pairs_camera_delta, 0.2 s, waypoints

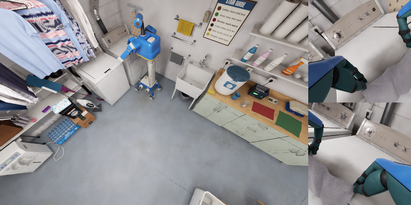R -404 -1139 2200, -18 67 72, -87 -45 20, 0, tips 12 41 125, 18 47 124, 5 47 125. L -507 -1012 2128, 8 34 94, 77 57 -28, 0, tips 14 -42 125, 22 -50 125, 3 -46 125. Base. Camera 2350, 1 -48 -88

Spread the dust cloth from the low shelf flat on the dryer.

R: position x=-21 y=-10 z=+14 rotation rx=-0.1 ry=+0.1 rz=-0.1 thumb thumb_x=+6 thumb_y=+23 thumb_z=-8 index index_x=+1 index_y=-13 index_z=-5 middle middle_x=+0 middle_y=-5 middle_z=-3 | L: position x=-23 y=-8 z=+13 rotation rx=-0.1 ry=+0.1 rz=+0.0 thumb thumb_x=+3 thumb_y=-23 thumb_z=-9 index index_x=-3 index_y=+15 index_z=-6 middle middle_x=+1 middle_y=+6 middle_z=-3 | base forward=+0 left=+0 turn_left=+0.0
